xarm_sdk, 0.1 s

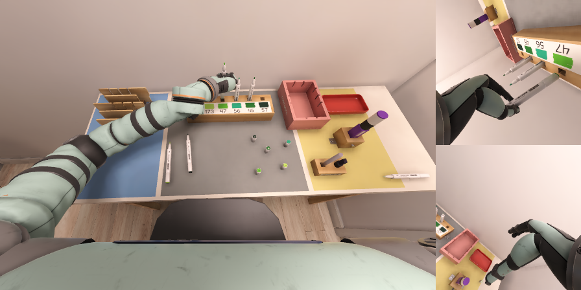R 421 -398 519, 0 0 -100, 100 0 0, 81, tips 13 -10 103, 18 89 104, 3 90 105. L 552 -21 173, 95 4 -32, -4 100 3, 3, tips 13 -27 105, 13 -49 106, 6 -38 53. Base. Head 0 57. Camera 123 -1 551, 43 0 -90, 0 -100 0
right.set_servo_cartesian([420.6, -398.3, 519.0, -180.0, 0.0, 89.9])
right.set_gripper_position(850)
right.move_thumb(12.6, -10.3, 103.3)
right.move_index(17.8, 89.0, 104.3)
right.move_middle(3.4, 89.6, 105.3)
left.set_servo_cartesian([551.8, -21.4, 172.9, 175.4, 71.1, 177.7])
left.set_gripper_position(34)
left.move_thumb(13.4, -27.4, 104.9)
left.move_index(13.2, -48.8, 105.7)
left.move_middle(5.9, -37.6, 53.2)
base.move(0.0, 0.0, 0.0)
head.move(0.0, 57.2)

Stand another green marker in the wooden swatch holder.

right.set_servo_cartesian([420.7, -398.5, 518.9, -179.9, 0.1, 89.9])
left.set_servo_cartesian([551.9, -21.4, 169.7, 176.7, 72.5, 179.0])
left.set_gripper_position(0)
left.move_thumb(14.4, -41.4, 100.9)
left.move_index(15.2, -34.8, 100.7)
left.move_middle(5.8, -37.4, 53.5)
